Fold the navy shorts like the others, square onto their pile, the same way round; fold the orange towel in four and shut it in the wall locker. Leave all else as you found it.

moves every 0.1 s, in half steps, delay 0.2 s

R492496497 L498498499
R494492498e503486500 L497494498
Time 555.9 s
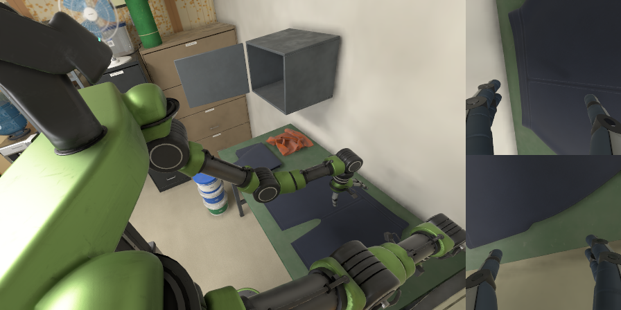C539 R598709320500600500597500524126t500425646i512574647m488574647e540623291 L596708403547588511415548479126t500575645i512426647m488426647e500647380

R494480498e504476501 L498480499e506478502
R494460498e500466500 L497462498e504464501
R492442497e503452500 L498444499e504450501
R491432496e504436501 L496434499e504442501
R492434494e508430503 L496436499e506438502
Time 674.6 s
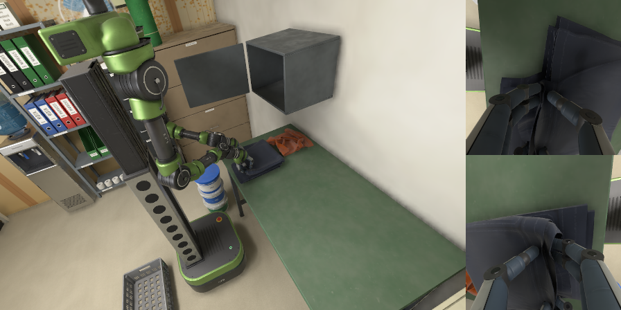C539 R484720483526596510409528468014t500486646i512517647m488516646e415640401 L471720513525596510588473540006t500513646i512489647m488490647e364639518

Rt500505500i500495500m500495500 Lt500494499i500506499m500506499
Rt500506500i500494500m500495500 Lt500494499i500506499m500507499
Rt500506500i500494500m500495500 Lt500499499i500506499
Rt500507499i500493499m500494500 Lt500497499i500502499m500503499
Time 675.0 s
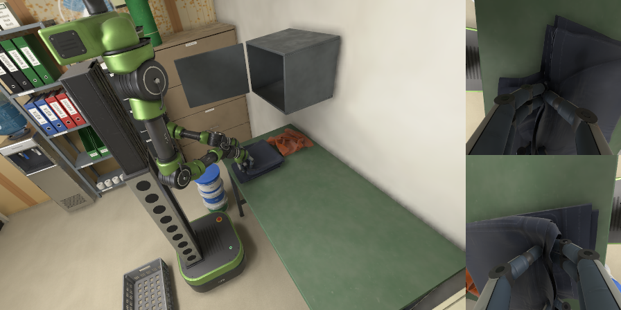C539 R485720483526596510409528468007t500490646i512514647m488513647e415640402 L472720513525596510588473540000t500510646i512493647m488494648e364639517

Rt500505499i500492499m500494500 Lt500492497i500505498m500506497
Rt500502498i500496498m500493499 Lt500487495i500508496m500509495
Rm500492498 Lt500486494i500510496m500511495
Rm500491498 Li500510495
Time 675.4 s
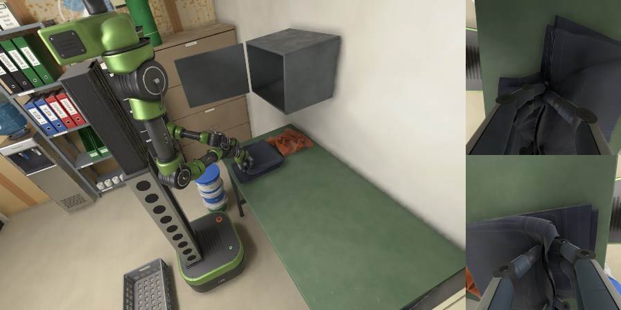C539 R485720483526596510409528468002t500492647i512512648m488511648e415640402 L472720513525596510587473540000t500510646i512494647m488495648e364639517

R500502500t500503499i500498499
Rt500506498i500496499m500496498
Rt500510496i500493497m500493496
Rt500514494i500490496m500490495
R498502499i500490496m500489495
R497500498t500513494 L497500498501500498500
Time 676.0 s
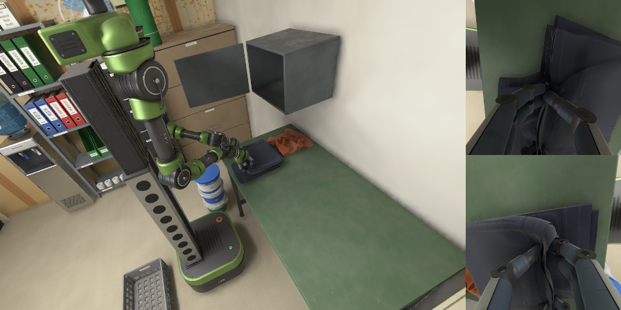C539 R485720483526596510409528468000t500492646i512510646m488508647e415640402 L472720513525596510587473540000t500509646i512495647m488495647e364639517

R494502495 L495500496
R491502491500500497500 L491500496501500496500
R487502488501500496500 L488500493
R483502485 L484500491501500496500
R482502484504500495500 L482500487502500494500
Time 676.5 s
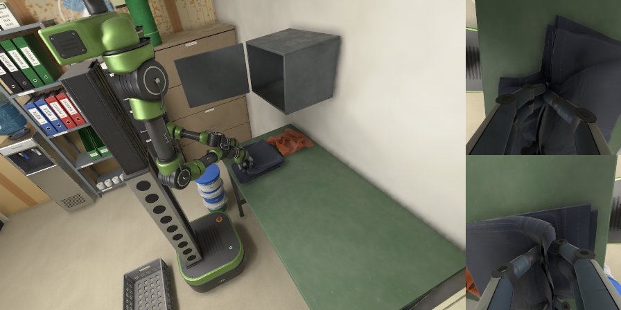C539 R485720483526596510410528468000t500492646i512509646m488508647e415640401 L472720512526596511587472540000t500509646i512495647m488495647e364639518

R479502485504500495500 L482498487
R479502485502500494500 L482498487502500494500
R477502483501500496500 L481498489502500494500
R480504483501500496500 L481500489
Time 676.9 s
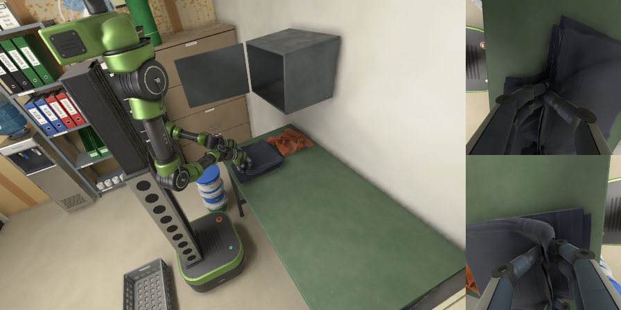C539 R482720481529595512410531469000t500492646i512508646m488508647e414639398 L469721511529595511586469540000t500509646i512495647m488495647e362639519

R479504482502500494500 L481500489504500495500
R480504483 L484500488504500495500
R480504483501500496500 L484500488
R482504484502500497500 L485500489501500496500
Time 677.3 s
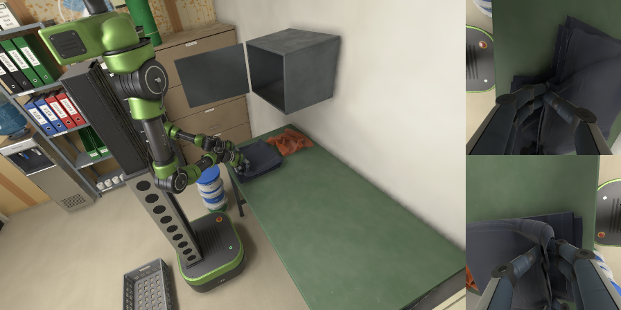C539 R479720479532594513411534469000t500492646i512508646m488508647e413639394 L466720509532594512585466539000t500509646i512495647m488495647e360638521

R485504487 L486500492
R488504489501500498500 L489500495
L492500497501500498500
hold
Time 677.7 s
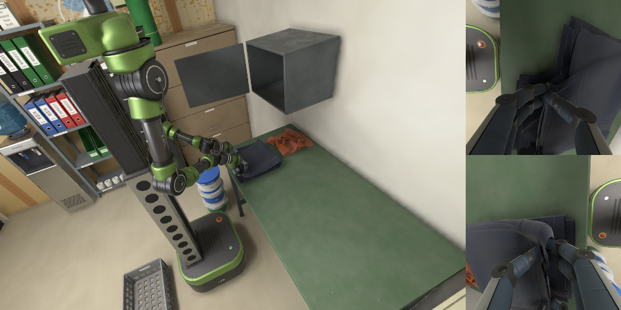C539 R476720476534593514412537469000t500492646i512508646m488508647e413638391 L464721507534593513584463539000t500509646i512495647m488495647e358637523

R496502495 L498500499
hold
hold
hold
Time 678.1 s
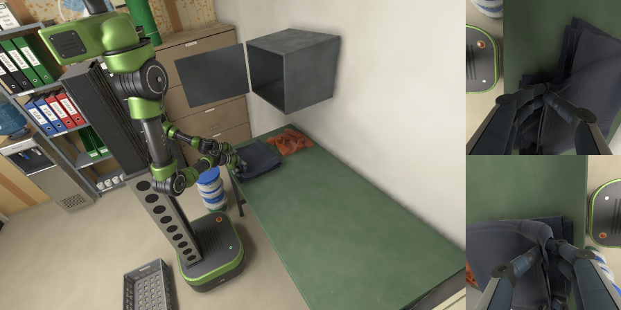C539 R476720476535593514413538469000t500492646i512508646m488508647e413638390 L463721507535593514584463539000t500509646i512495647m488495647e358637524

Rt500512494 Li500509496
R495502496499500502500t500504496i500499498m500497497 L498498499499500502500t500495496i500502498m500503497
R495500496496500505500t500490499i500511500m500510499 L498496499498500503500t500509499i500488500m500488499
R497498498497500508500t500481500i500519501m500520500 L498494499497500508500t500519500i500480500m500478500
R498494499496500509500t500480500i500519501m500521500 L500494500497500510500t500521500i500478500m500477500
R498494499496500512500t500485500i500513501m500518500 L500496500496500512500t500513500i500486500m500486500
R497496498495500511500t500494500i500510501m500513500 L498496499496500512500
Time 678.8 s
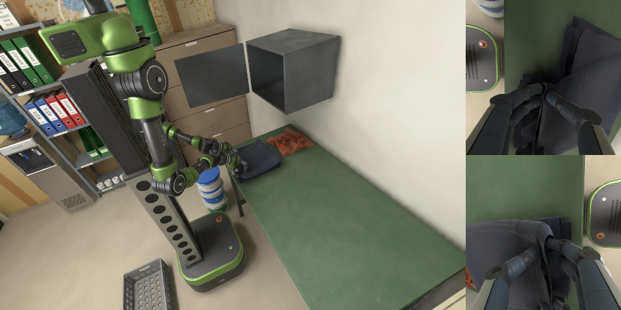C539 R476720476532594513412535468022t500479645i512519646m488517646e412638391 L463720507532594513585465539022t500521646i512482647m488481647e358637523

R497498498495500514500t500499500i500507501m500510500 L497496498495500511500
R496498499495500514500m500503500 L497498498495500514500
R496498499495500514500t500501500i500499500m500497501 L495500496495500514500
R494498498495500514500m500495501 L495500496494500515500
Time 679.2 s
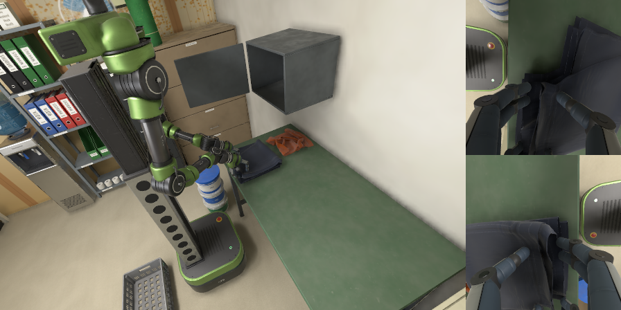C539 R475720475525596510409527468045t500470645i512530647m488533646e412638392 L463720506526596510587472540040t500529645i512472647m488472647e359638522

R491498499494500515500 L492498497494500515500
R491498499494500515500 L492498497494500515500
R491498499494500515500i500499500 L491498496494500515500
R491498496494500515500 L491498496494500515500
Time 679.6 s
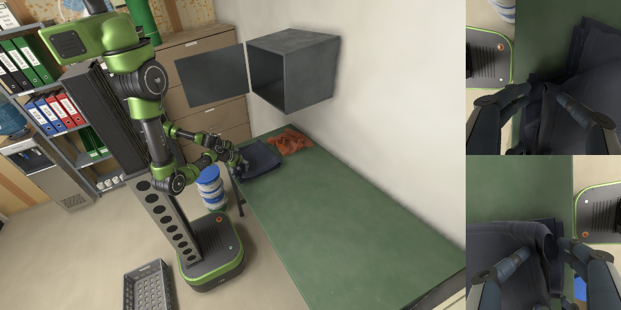C539 R474720475517598507407518467041t500471645i512529647m488529647e412638393 L462720506517598507589482541040t500529645i512472647m488472647e360638521

R489498495494500515500 L489498495495500514500
R488498496495500514500 L489498495495500514500
R488500496495500514500 L486500495495500514500
R485500497495500514500 L486500495494500515500
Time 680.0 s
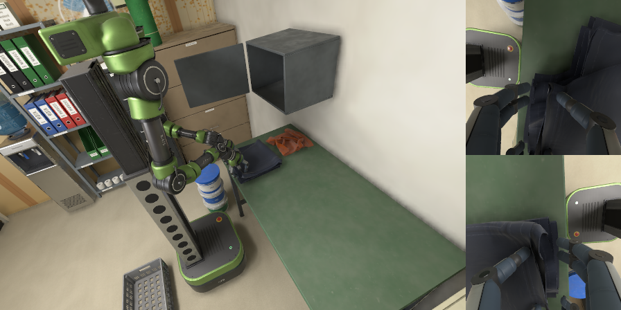C539 R472720475509600504406510466041t500471645i512528647m488528647e412639395 L460720505509599504590490541040t500529645i512472647m488472647e361638520

R485498494495500514500 L485500494495500514500
R485498494495500514500 L485498494495500514500
R486500492495500511500 L488498493495500511500
R489502495496500509500t500502500 L491500496496500509500
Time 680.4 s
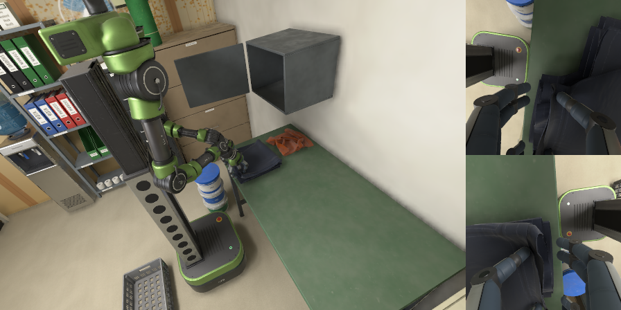C539 R470720474500600500406500466042t500470645i512528647m488528647e412639396 L458720504500600500591500542040t500529645i512472647m488472647e362639519

hold
R497504498496500505500 L496504499499500504500
R497508498 L497506500
R498510499t500503500 L498508499
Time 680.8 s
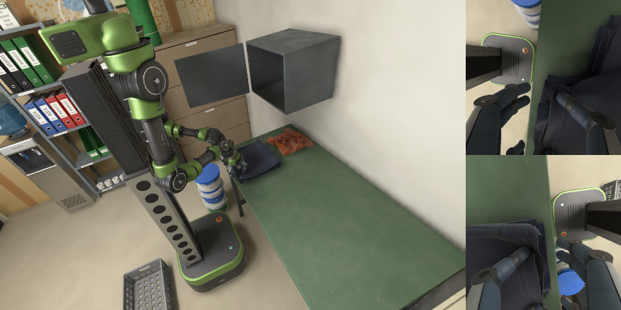C539 R468720473495600498406495466042t500470646i512528647m488528647e412639397 L456720504495600498591505541040t500529645i512472647m488472647e363639518

R497508498500500503500 L498506499499500502500
R497500498t500503500 L498496499
R495490496 L497484500
R497478498499500502500t500503500 L497472500
